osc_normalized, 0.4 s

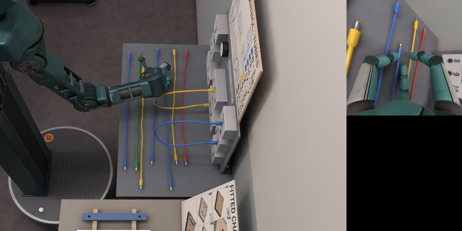R 515 227 844, 47 61 -64, 88 -27 38, 29, tips 0 -23 152, 20 12 152, -20 11 152. Base. Camera 426 -769 2428, 7 45 -89, 100 -3 6

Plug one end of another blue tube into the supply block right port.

[0.064, -0.065, -0.009, 0.000, 0.000, 0.000, 0.60, 0.000, 0.000, 0.000, 0.000, 0.000, 0.000, 0.000, 0.000, 0.000, 0.000, 0.000, 0.000]
